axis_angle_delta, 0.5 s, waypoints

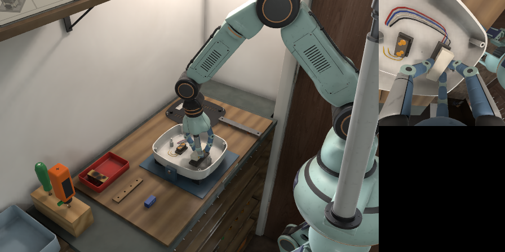R 392 142 95, -17 -4 -99, -99 2 16, 27, tips 0 -26 150, 16 11 150, -16 12 150. Base. Camera -89 901 892, 45 -65 -61, -82 -57 0

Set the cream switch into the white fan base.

position: 0.0 0.0 -0.4; rotation: -0.68 0.73 0.01 1.5; gripper: 1.2; thumb: 0.0 1.2 -0.4; index: -0.5 -0.6 -0.3; middle: 0.6 -0.8 -0.3
base: 0.0 0.0 0.0
